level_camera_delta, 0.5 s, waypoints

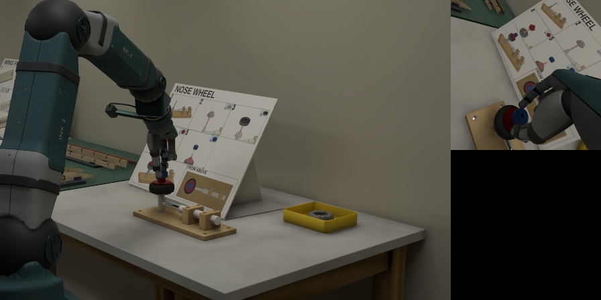R -136 357 1641, 0 100 0, 32 0 95, 17, tips 12 24 125, 20 67 126, 7 44 72. Base. Camera 1314, 0 18 98, 100 -2 0

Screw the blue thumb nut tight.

R500500500500500500483t499521498i504479496m500500499 B500500500
